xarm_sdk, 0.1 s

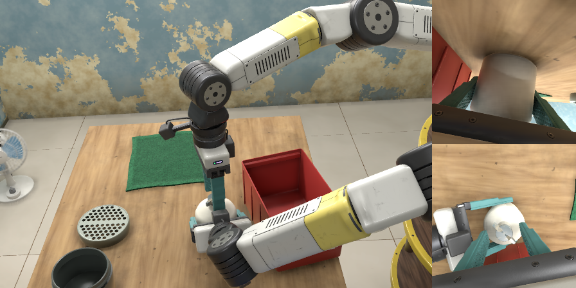R 765 83 127, 0 0 -100, 26 -97 0, 58. L 767 71 45, 15 -85 -50, 98 17 0, 89. Camera 723 835 797, 3 -81 -58, -100 0 -6
right.set_servo_cartesian([764.8, 82.5, 126.9, -180.0, 0.2, 15.2])
right.set_gripper_position(445)
left.set_servo_cartesian([767.4, 70.7, 45.2, -179.9, 60.0, 100.1])
left.set_gripper_position(684)

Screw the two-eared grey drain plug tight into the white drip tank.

right.set_servo_cartesian([764.7, 82.7, 126.9, -180.0, 0.3, 15.0])
right.set_gripper_position(136)
left.set_servo_cartesian([767.5, 70.7, 44.7, -180.2, 60.0, 99.9])
left.set_gripper_position(639)
